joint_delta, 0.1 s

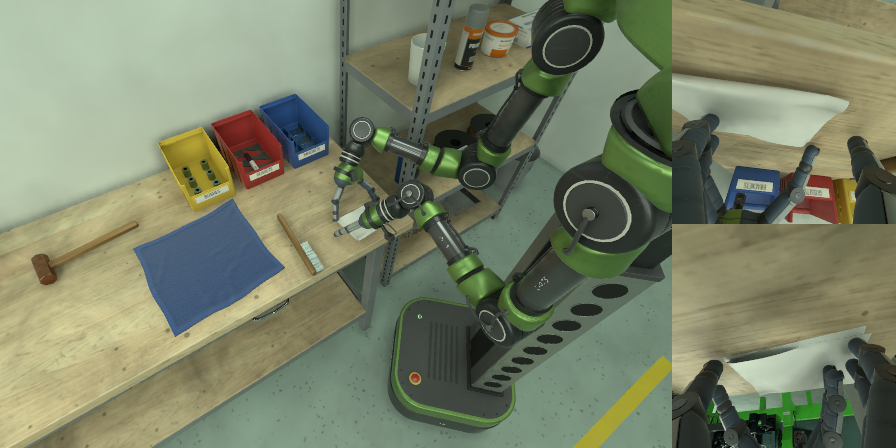R joints 6 3 100 46 -88 152, 465 -133 920, -31 39 -86, -79 -61 1, 126, tips 0 -72 146, 12 72 146, -12 71 147. L joints -50 -5 107 -46 -79 -65, 453 -84 925, 46 -40 -79, 64 77 -2, 126, tips 0 75 146, 12 -73 147, -12 -74 147. Torso joints 703. Camera 373 596 1781, 13 -60 -79, -98 -21 0

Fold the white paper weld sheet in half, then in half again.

R501497498502504494499t500500500i500499500m500500500 L480477553502469475499i500499500m500501500
